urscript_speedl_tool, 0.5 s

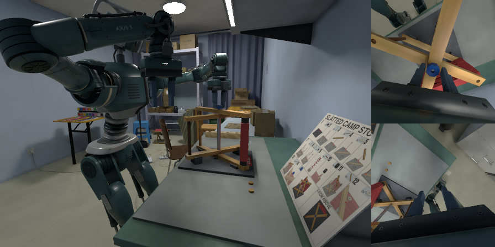R -68 40 529, -1 100 -1, -85 -1 -52, 43. L 158 87 860, -1 100 0, 84 0 54, 39. Base. Camera 375, -1 19 98, 100 3 0

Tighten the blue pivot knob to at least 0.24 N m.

speedl(in_tool([0.000, 0.000, 0.000, 0.00, 0.00, 0.00]), a=5) # right
rq_move(156) # right
speedl(in_tool([0.000, 0.000, -0.001, 0.01, 0.00, -1.51]), a=5) # left
rq_move(166) # left
set_base([0.000, 0.000, 0.000])
